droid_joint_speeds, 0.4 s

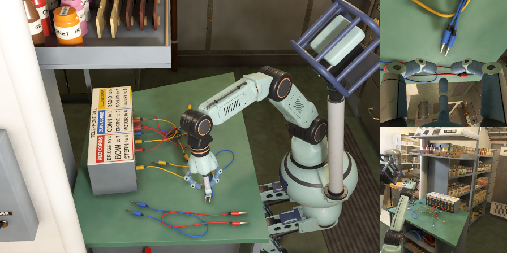R joints -40 22 62 5 85 -118, 421 378 66, -15 19 -97, -91 36 21, 28, tips 0 -22 133, 19 11 133, -19 11 133. Torso joints 47. Base. Camera 521 1277 1112, -4 -76 -65, -100 3 2

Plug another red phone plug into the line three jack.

[-0.37, 0.12, -0.06, -0.25, 0.19, -1.04, 0.80, 0.000, 0.000, 0.000, 0.000, 0.000, 0.000, 0.000, 0.000, 0.000, 0.000, 0.000, 0.000, 0.000]
